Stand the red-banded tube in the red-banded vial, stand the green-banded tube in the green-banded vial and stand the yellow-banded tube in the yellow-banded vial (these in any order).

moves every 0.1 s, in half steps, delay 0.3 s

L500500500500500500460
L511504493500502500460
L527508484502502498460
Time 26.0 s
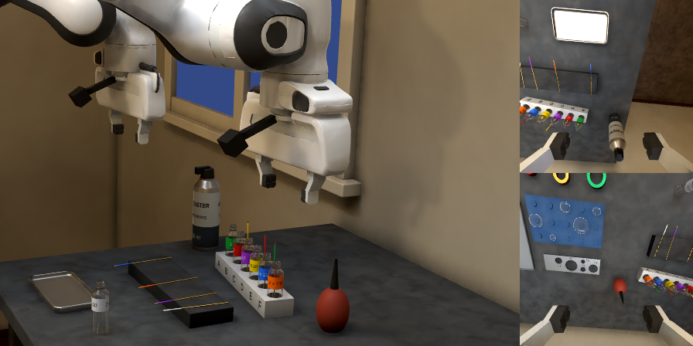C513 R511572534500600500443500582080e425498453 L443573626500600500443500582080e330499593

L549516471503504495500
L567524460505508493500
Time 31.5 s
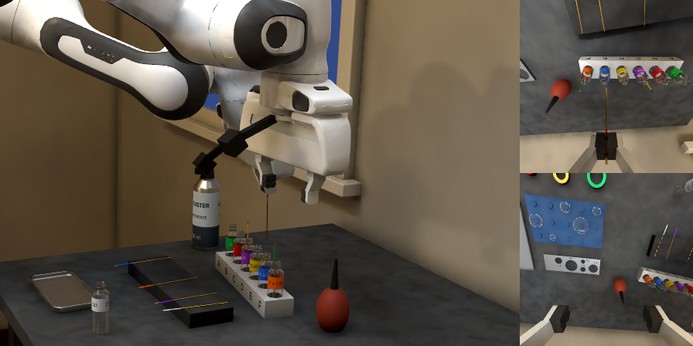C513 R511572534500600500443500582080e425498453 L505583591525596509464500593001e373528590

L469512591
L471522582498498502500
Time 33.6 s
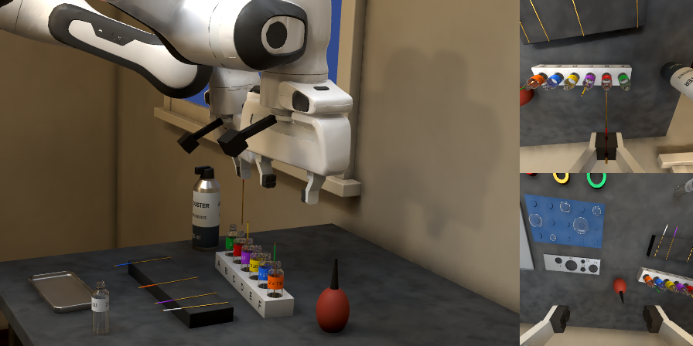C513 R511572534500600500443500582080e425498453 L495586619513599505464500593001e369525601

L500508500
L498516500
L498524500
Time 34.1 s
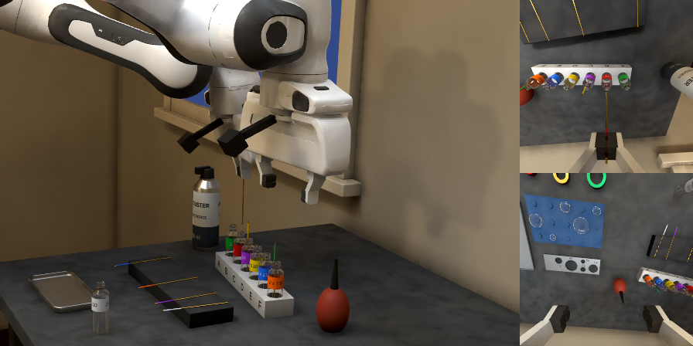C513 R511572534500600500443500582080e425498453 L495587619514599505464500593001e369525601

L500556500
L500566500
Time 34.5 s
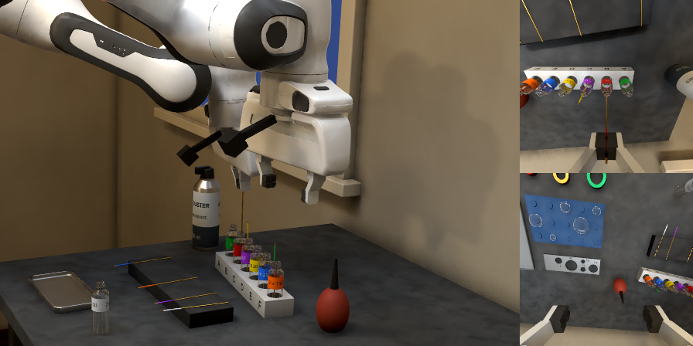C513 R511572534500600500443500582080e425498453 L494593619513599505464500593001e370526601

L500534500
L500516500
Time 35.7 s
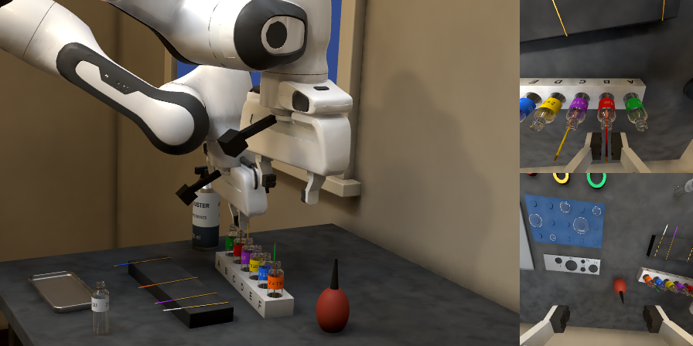C513 R511572534500600500443500582080e425498453 L494609619514599505464500593021e372529602

L500472500
L506454490502500498500
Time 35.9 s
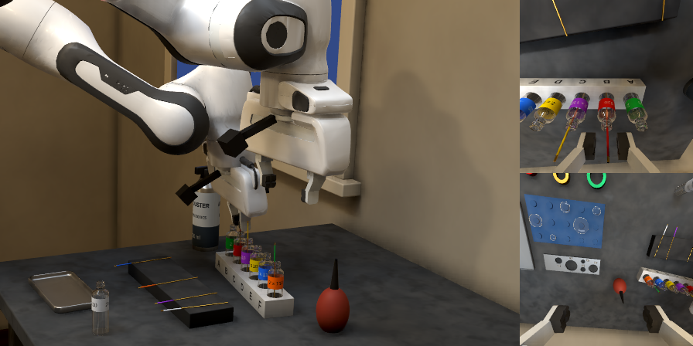C513 R511572534500600500443500582080e425498453 L494609619514599505464500593022e372529602

L512446473504500491500
L518458459506500489500
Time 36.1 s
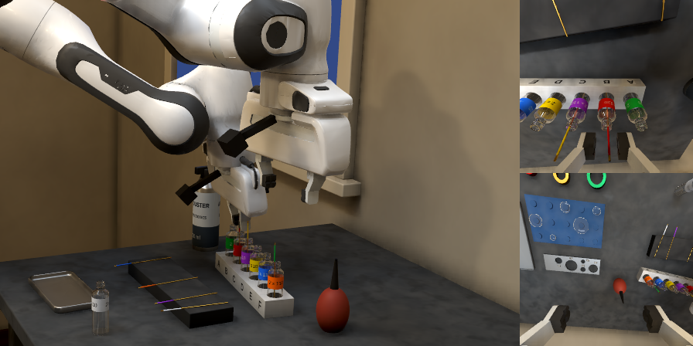C513 R511572534500600500443500582080e425498453 L494608619513599505464500593022e372529602

L518480459505500487500
L514502472504502491500
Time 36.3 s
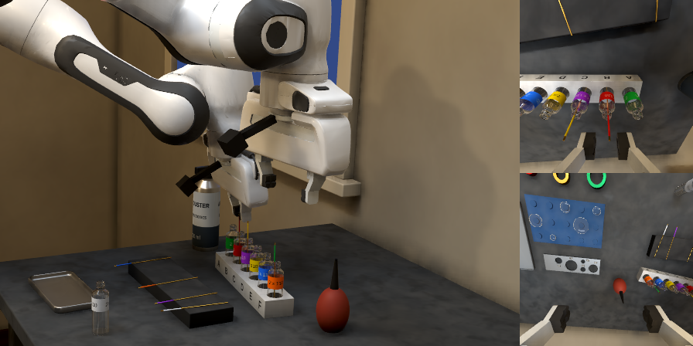C513 R511572534500600500443500582080e425498453 L495603618514599505464500593022e371528601

L507506484503502495500
R500500500 L505500493501500496500
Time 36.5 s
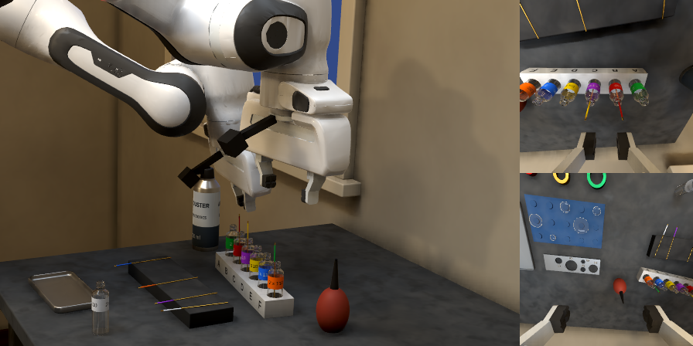C513 R511572534500600500443500582080e425498453 L497598613519598507464500593022e370526599

hold
hold
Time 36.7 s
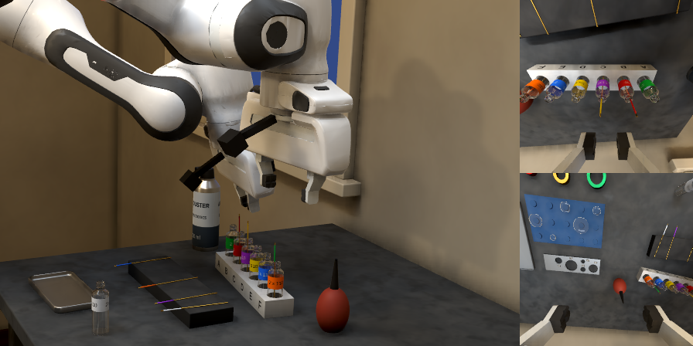C513 R511572535500600500443500582080e425498453 L498598610523597509464500593022e370525597

hold
L496514499
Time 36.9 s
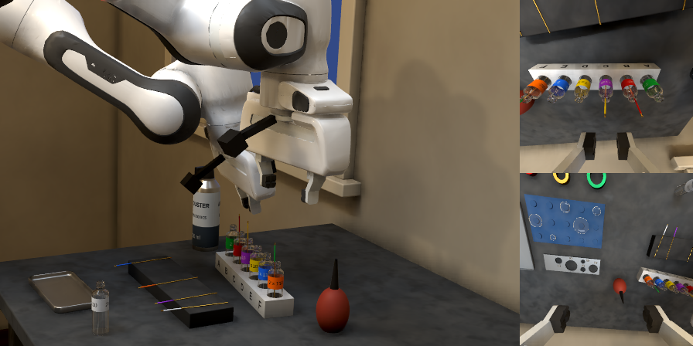C513 R511572534500600500443500582080e425498453 L499598609524597509464500593022e370525597

L493526497
L495538497
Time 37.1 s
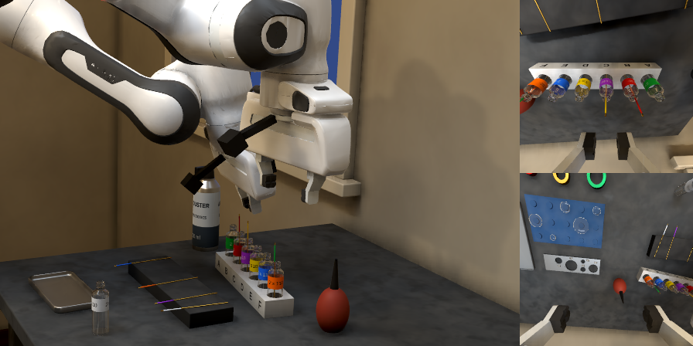C513 R511572534500600500443500582080e425498453 L499598609524597509464500593022e370525597

L499540496
L500536498
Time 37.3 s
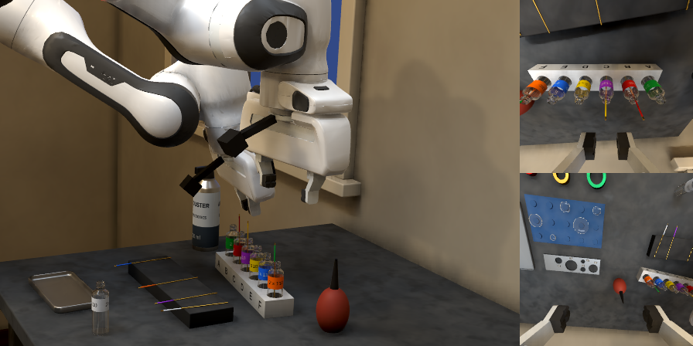C513 R511572535500600500443500582080e425498453 L498600609524597509464500593022e370525597

L500524500500500500478
L500512500
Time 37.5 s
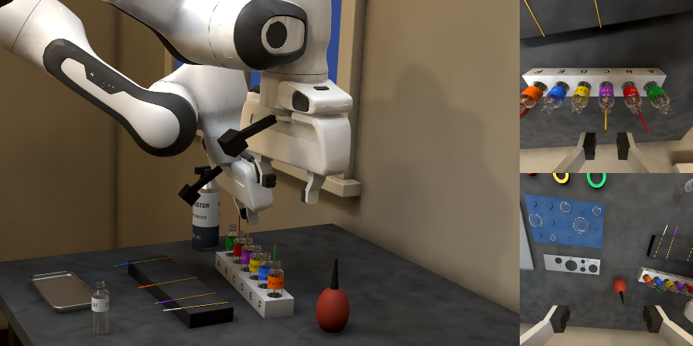C513 R511572535500600500443500582080e425498453 L498604609524597509464500593022e370526597

L500506500
L500502500
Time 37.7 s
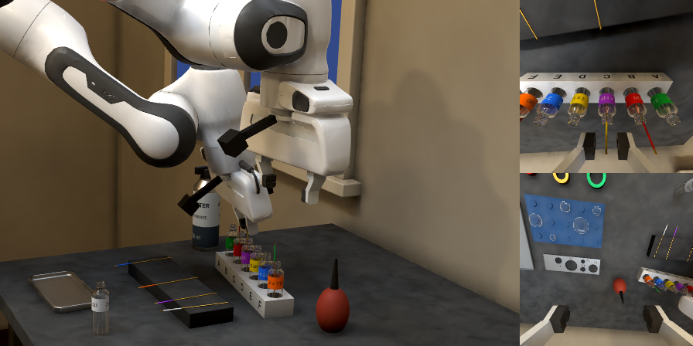C513 R511572535500600500443500582080e425498453 L498608609524597509464500593022e371527597

hold
hold
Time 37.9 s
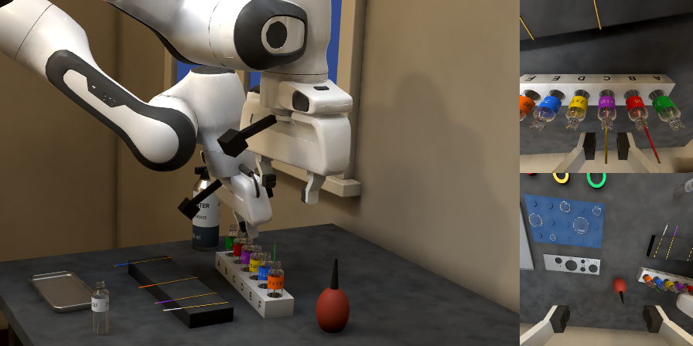C513 R511572535500600500443500582080e425498453 L498609609524597509464500593022e372527597

hold
hold
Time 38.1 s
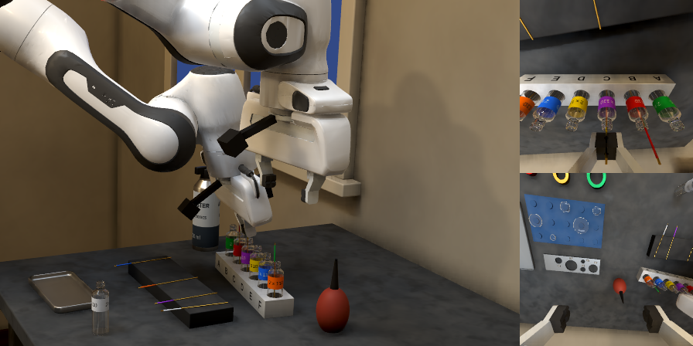C513 R511572535500600500443500582080e425498453 L498609609524597509464500593001e372527597

L500482500
L500460500
L500434500
L500422498
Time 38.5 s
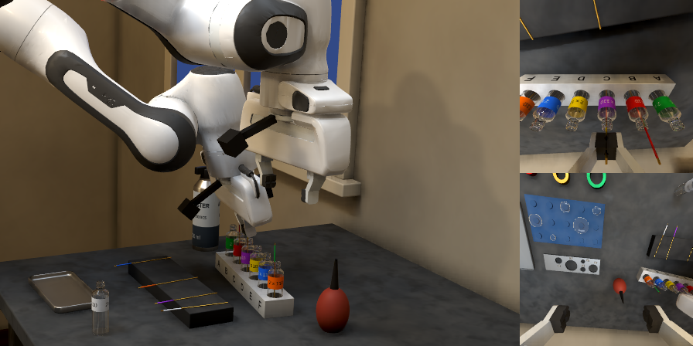C513 R511572535500600500443500582080e425498453 L498609609524597509464500593001e372527597

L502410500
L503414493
